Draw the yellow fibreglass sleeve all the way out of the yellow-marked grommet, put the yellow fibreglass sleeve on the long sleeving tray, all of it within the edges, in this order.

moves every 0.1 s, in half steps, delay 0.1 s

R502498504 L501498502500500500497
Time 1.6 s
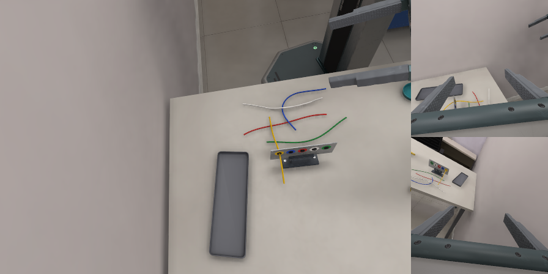C562 R455611461483540410407463501128e483652569 L540611346409535520517490598128e640657363

L496502500501496497500
L487510497504490491495
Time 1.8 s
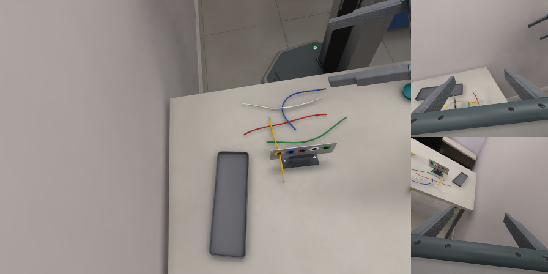C562 R455611461483540410407463501128e483651569 L540611346409536519517490598125e640656362

L477522494507480483500
L468532489510474475495
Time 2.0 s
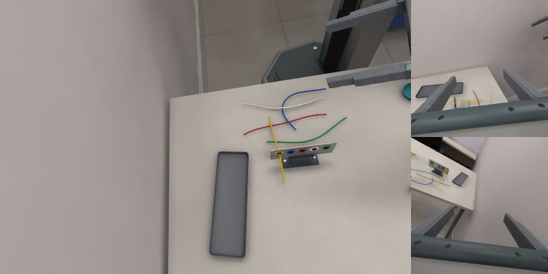C562 R455611461483540410407463501128e483651569 L538613345409539516511487598120e640655361

L462536488511470472500
L460538487512468471496
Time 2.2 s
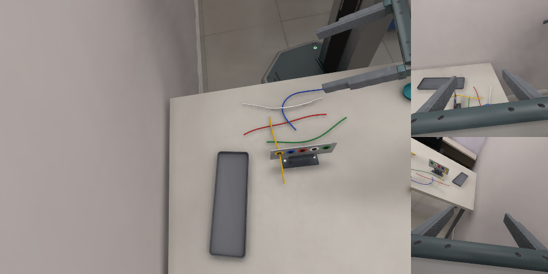C562 R455611461483540410407463501128e483651569 L535616344412547509501483599115e641651358

L461538488512466471500
L462538488512466470495
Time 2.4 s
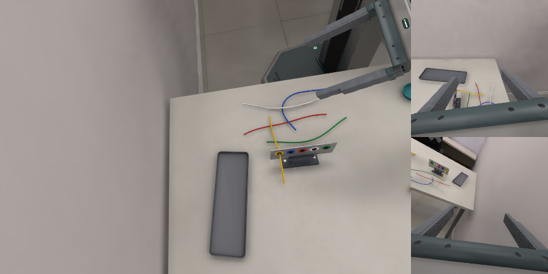C562 R455611461483540410407463501128e483651569 L531620342416554503489479597111e641647354

L462538488512466470500
L463536489512466471495
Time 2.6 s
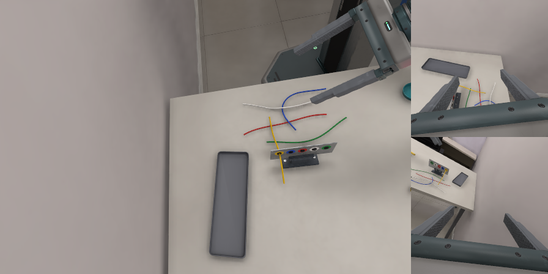C562 R455611461483540410407463501128e483651569 L527624341422562496477477595106e640641348

L465538488511466472500
L466538490511464472494
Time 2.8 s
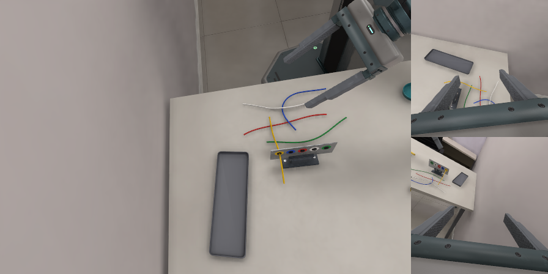C562 R455611461483540410407463501128e483651569 L524627340428569491465476591101e637635342

L468540494509464473500
L469540496507462474494
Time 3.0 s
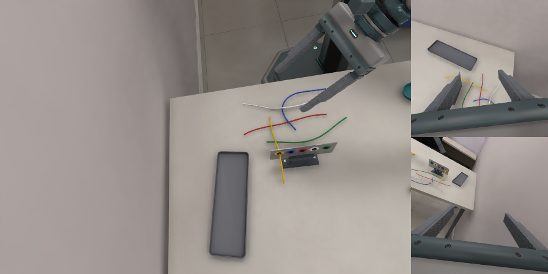C562 R455611461483540410407463501128e483651569 L521631339436575486453476585095e633628336

L472542498506462477500
L477542503504460478494
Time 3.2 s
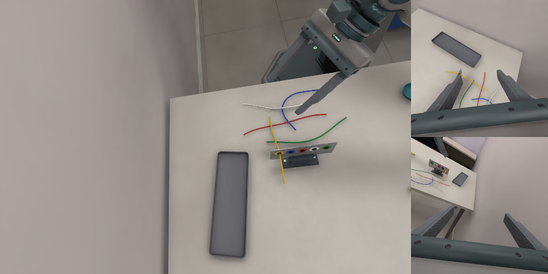C562 R455611461483540410407463501128e483651569 L518635338444580480442479579089e628619330

L481544507502458481500
L485544510497456486493
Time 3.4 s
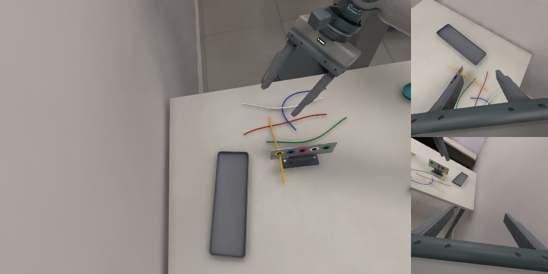C562 R455611461483540410407463501128e483651569 L516639339452584475431482570083e622609325

L488544513495456489500
L494542514491458491500e389308462
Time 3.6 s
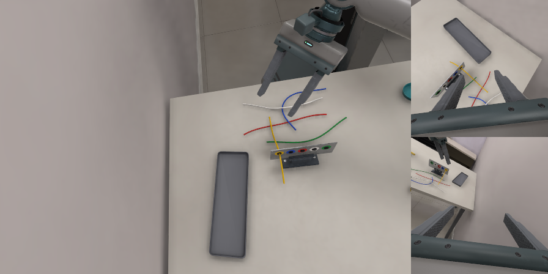C562 R455611461483540410407463501128e483651569 L514644339460585467422486560076e615596321

L499540516489458492494
L498544523489458492500
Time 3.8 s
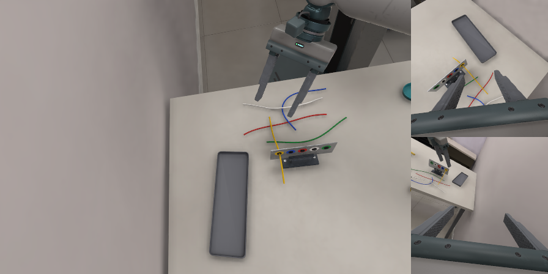C562 R455611461483540410407463501128e483651569 L514647340467585459414490550070e605579318

L497544526488458495494
L497544526488458495500
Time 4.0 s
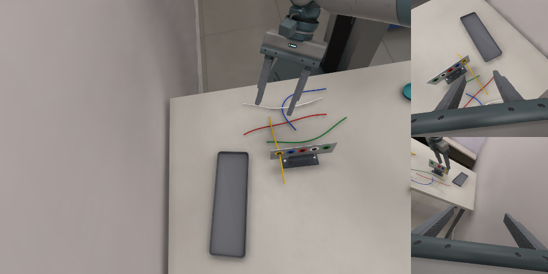C562 R455611461483540410407463501128e483651569 L514652342474584452408494539064e587565319

L502544526487458496494
L502544526487458496500
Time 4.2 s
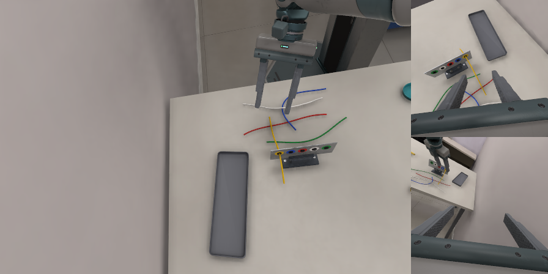C562 R455611461483540410407463501128e483651569 L513656344482582446404497527058e571559322

L504542525487460496497e338490552
L502532521489466496500
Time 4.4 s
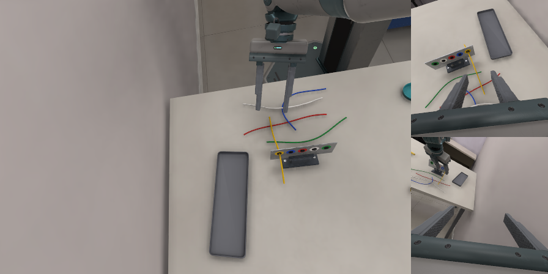C562 R455611461483540410407463501128e483651569 L514660346491580440401499514055e556558326

L502522517492476497500
hold
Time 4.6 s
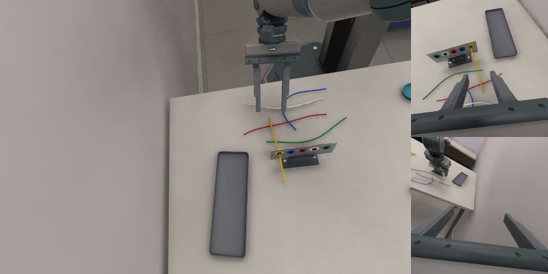C562 R455611461483540410407463501128e483651569 L513662348497578437400500506055e547559330

hold
hold
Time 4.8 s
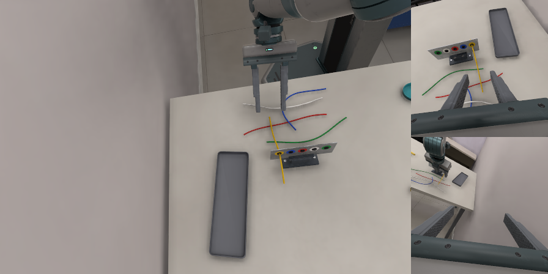C562 R455611461483540410407463501128e483651569 L514663348498578437400501504055e545559331

hold
L501498502
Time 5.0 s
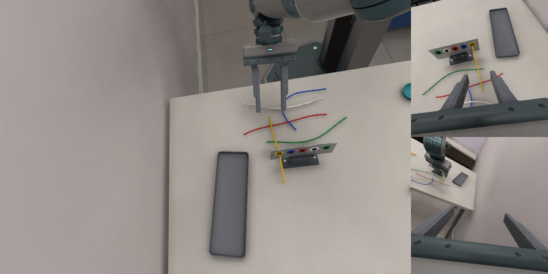C562 R455611461483540410407463501128e483651569 L514663348498578437400501504055e545559330

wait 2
L504496503
hold
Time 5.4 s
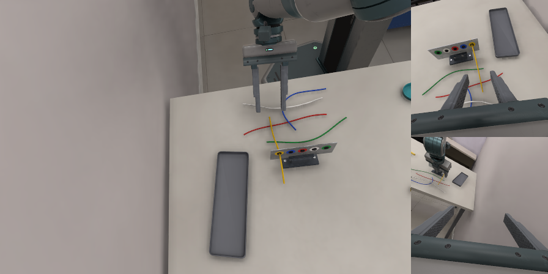C562 R455611461483540410407463501128e483651569 L514663348498578437400501504055e545559330

hold
hold
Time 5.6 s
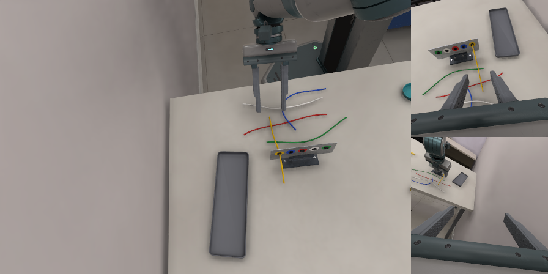C562 R455611461483540410407463501128e483651569 L514663348498578437400501504055e545559330

L504512487500500500491
L505526470500500500477
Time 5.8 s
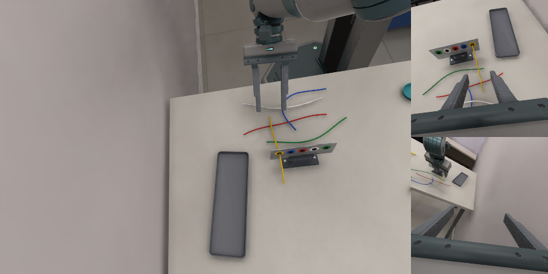C562 R455611461484540410407463501128e483651569 L514663348498578437400501504050e545559330

L506542450
L508550440500500500496e524522486
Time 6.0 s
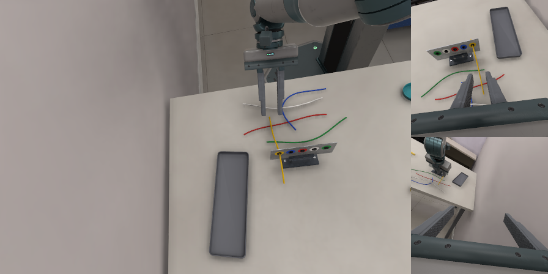C562 R455611461484540410407463501128e483651569 L514667344499578437400501504032e548561328

L507548443e521518487
L503542453e512516492
